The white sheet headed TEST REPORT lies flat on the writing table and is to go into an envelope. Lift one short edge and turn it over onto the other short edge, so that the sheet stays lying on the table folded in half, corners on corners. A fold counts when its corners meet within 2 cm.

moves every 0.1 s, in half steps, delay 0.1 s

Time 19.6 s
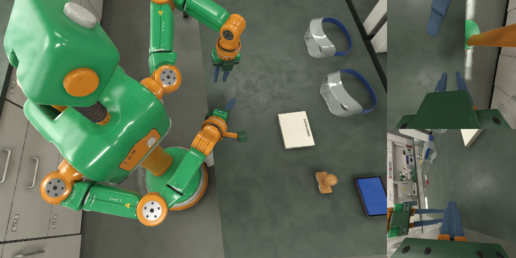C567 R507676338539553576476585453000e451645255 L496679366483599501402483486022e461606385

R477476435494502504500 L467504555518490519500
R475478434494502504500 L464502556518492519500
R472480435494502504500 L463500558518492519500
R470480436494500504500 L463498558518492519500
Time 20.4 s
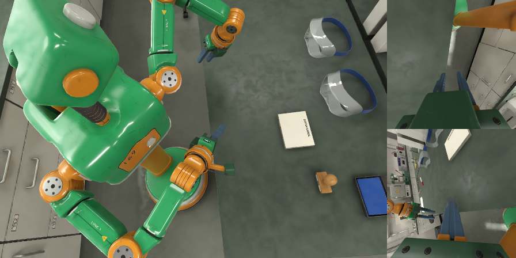C567 R496667311539560570471580447000e441638232 L481679390456587520413463468028e463603383

R464486438495498502500 L449496560517500521500
R462488439494498504500 L446500557514502522500
R460488438494498504500 L443506553512506523500
R460488438494498504500 L444514552507512523504
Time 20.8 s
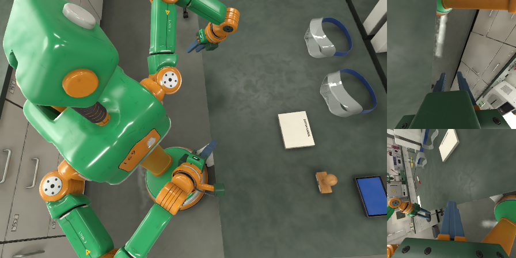C567 R489664298537564568469577444000e432636223 L470679402442577528420453463028e464602382

R460490438494498504500 L446520546504516521500e506516507
R460490438494498504500e449488473 L451524541501520518500
R459490440495498502500 L455526537495522515500
R457492439495498502500 L459528532492522514500
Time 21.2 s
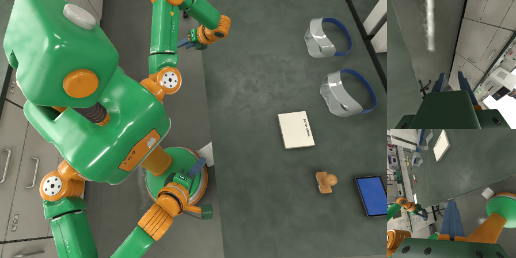C567 R481662285535567565468574441000e421634217 L459683412435567537424442471032e465605384

R457494439494496504500 L461528529491522511500
R458494442 L463526523489522510503
R464494453497496503500 L471520516490518507500
R471498467 L480514511494514504500
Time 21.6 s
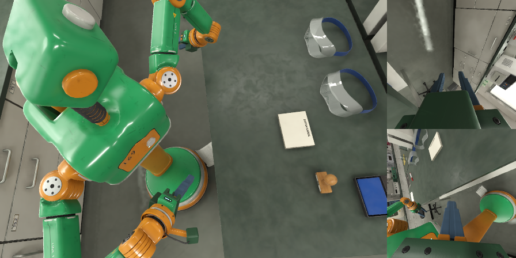C567 R473660274534569564468572439000e410633213 L452688417435564541426434485035e465607385

R484500482 L489508504495508502500
L497504501
L500500500500500500500
hold
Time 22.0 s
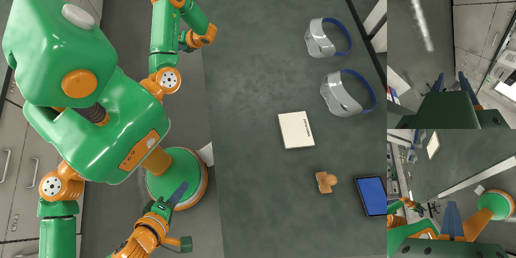C567 R469660269532570564468571438000e406633212 L449690419436564542427432492035e465607385

hold
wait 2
L499500502500502500500
L503498508502506501500
L506494511502510501500e517488492
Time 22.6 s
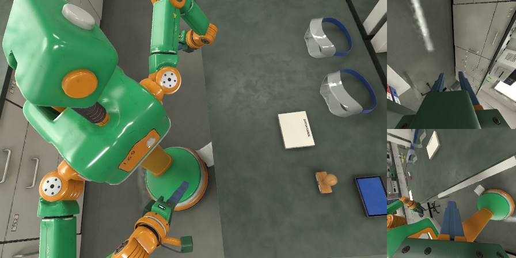C567 R469660270532570564468571437000e406633212 L449690419436564543427432493035e465607385

L509492515502514501500e531482485
L510492517502518501500e539480482
L510494517498520504500e544484480
L504496515496522505500e550486476
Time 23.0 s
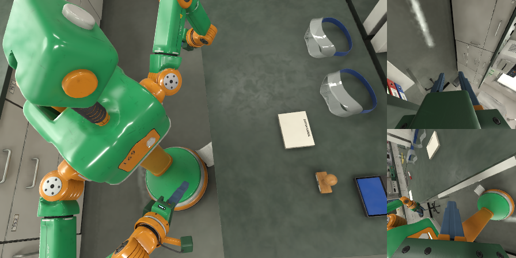C567 R469660269532570564468571437000e406633212 L452688423441562551428431500035e471605383

L499498513494522508500e553492474
L490500507491520511500e557498471
L480504500486518511500e557506471
L468504492484514512500e556514473
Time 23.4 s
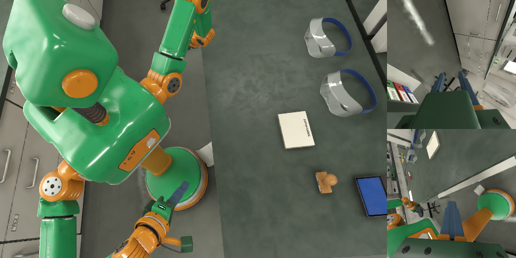C567 R469660269532570564468571437000e406633212 L452688425445561556434426515035e482603377

L456502487482510516500e553520475
L445500482482504516500e547528479
L438498477482500516500e539532482
L434492475482496516500e533534486
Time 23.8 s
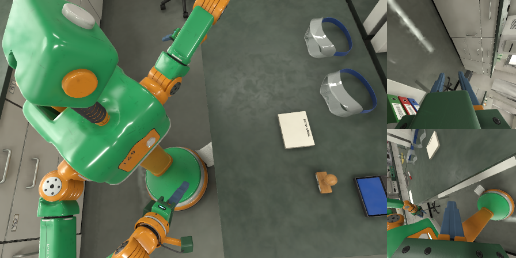C567 R470660269532570564468571437000e406633212 L443688422441562552444423529035e493607372

L433488472485492515500e526532490
L438484472488488512500e520530494
L444484473490488508500e514528498
L452484476492490507500e511524500
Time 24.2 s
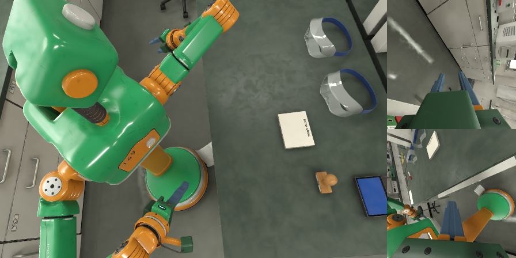C567 R470660269532570564468571437000e406633212 L431686417433561542450421535035e498613370

L462488481495492506500
L475490487496494505500
L486494492
L493498497500498500500
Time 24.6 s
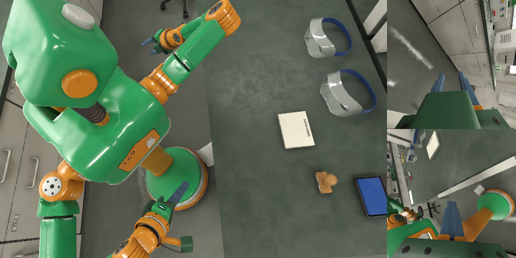C567 R469660269532570564468571437000e406633212 L424684413428560536451420536035e500617370

hold
hold
hold
L498504499
L502518501493502497500
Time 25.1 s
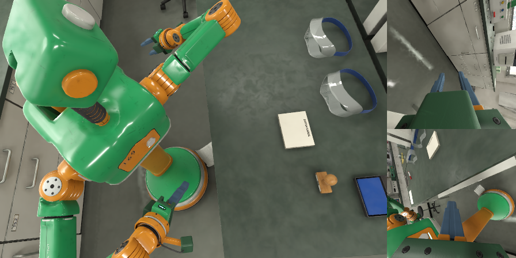C567 R469660269532570564468571437000e406633212 L424684413428560536451420535035e500617370

L510544502482506492500
Re499500502 L518576504470510484500e490538522
L526606496460514478500e482550529
L533626486450516471500
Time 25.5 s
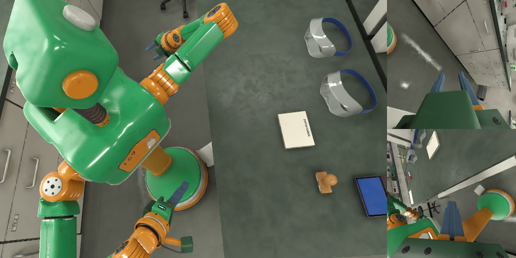C567 R469660269532570564468571438000e406633212 L427695414435570528448431550035e499622372

L537636471440516462500
L539636452435516453500
L541622437438514448500e430566539
L541598433443512442500
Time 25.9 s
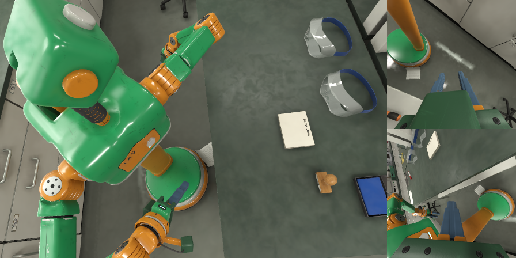C567 R469660270532570564468571438000e406633212 L434724406458591498443475578035e490636380

L539568438448510440500
L536542444455510438500
L527516455466508443500
L519498467476506450500
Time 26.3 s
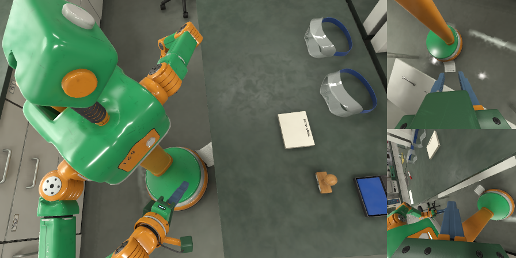C567 R469660270532570564468571438000e406633212 L440736395491595469448523583035e473647386

L512488477484504458500
L508486486490502469500
L504488491493502481500
L502494496497500492500
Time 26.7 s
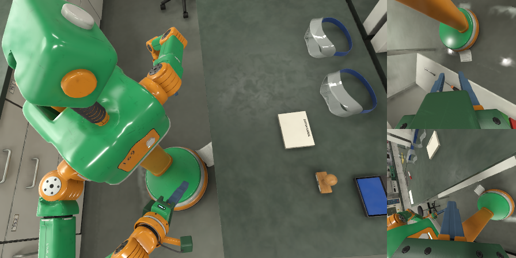C567 R469660270532570564468571437000e406633212 L443734389519587455463549579035e459651386

hold
L498500499500500500500
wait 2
R498502499 L501504498
R498508499e500506500 L501508498e497504503
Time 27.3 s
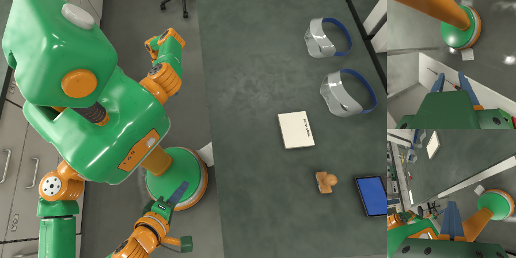C567 R469660270532570564468571437000e406633212 L443734389520587454465550579035e457652386

R499516497e502514501 L498516499e497510503
R499522497e502522501 L500522500e499520502
R499528497e502528501 L500526500e502528501
R500534500e502534501 L500534500e502534501
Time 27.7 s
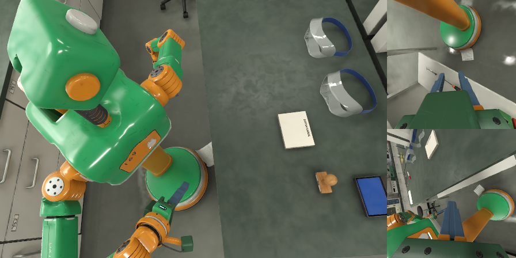C567 R469662269532570564468571437000e406635212 L443736389520587454465550579035e457654386

R500542500e502540501 L498540499e500540500
R498546499e500544500 L498546499e498546499
R499552497e500548500 L501552498e495550496
R499552497e500548500 L500552500e493550497
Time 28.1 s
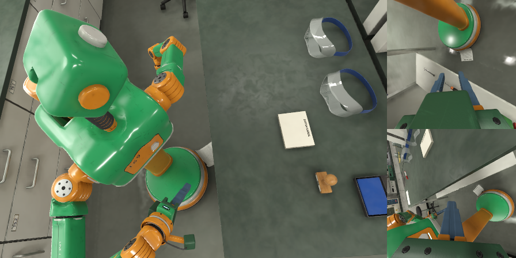C567 R469671270532570564468571437000e406644212 L443745389520587454465550579035e457662386

R498548499e500544500 L500548500e496546498
R498546499e500544500 L498546499e500546500
R501546498e502546501 L498546499e500546500
R501546498e502546501 L500544500e500544500
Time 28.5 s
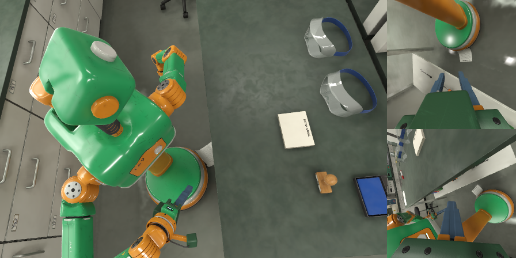C567 R469682270532570564468571437000e405654212 L443756389520587454465550579035e456673386

R498542499e502542501 L500540500e502540501
R498542499e502540501 L500542500e502542501
R499544497e502542501 L498544499e500544500
R501542498e502544501 L498542499e502544501
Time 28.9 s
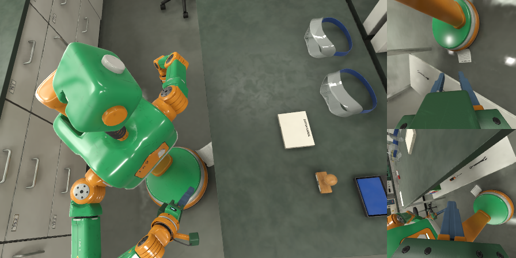C567 R469691270532570564468571437000e405663212 L443765389520587454464550579035e456682386

R500544500e502544501 L501544498e502544501
R498546499e500544500 L500546500e498546499
R498544499e500544500 L500544500e498544499
R498542499e502542501 L498542499e500542500
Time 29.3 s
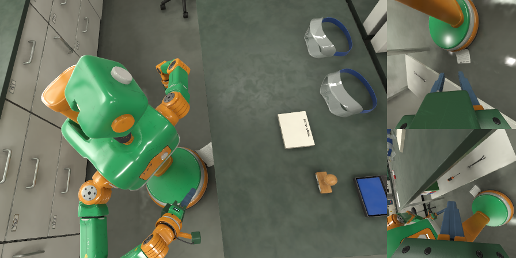C567 R469701270532570564468571437000e405672212 L443774389520587454465550579035e456691386

R498542499e502542501 L500540500e502540501
R499542497e502540501 L500540500e502540501
R501544498e502542501 L500544500e500544500
R501544498e502544501 L501544498e500544500
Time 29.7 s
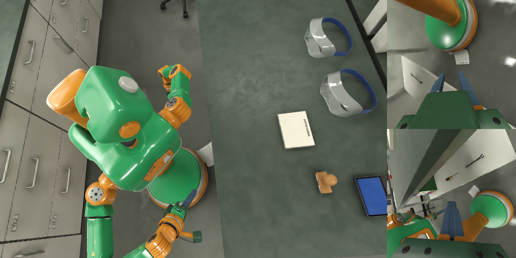C567 R469708270532570564468571437000e405681212 L443782389520587454465550579035e456700386

R500542500e502542501 L499542497e500542500
R498540499e500540500 L498540499e500540500
R498540499e500540500 L500540500e500540500
R499540497e500538500 L500540500e500540500
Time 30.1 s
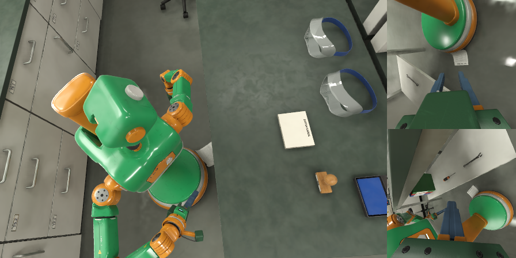C567 R469718270532570564468571437000e406690212 L443792389520587454465550579035e456709385

R501540498e502538501 L500540500e500540500
R500540500e502540501 L500540500e502540501
R498542499e502542501 L500540500e502540501
R498544499e500542500 L500544500e498542499
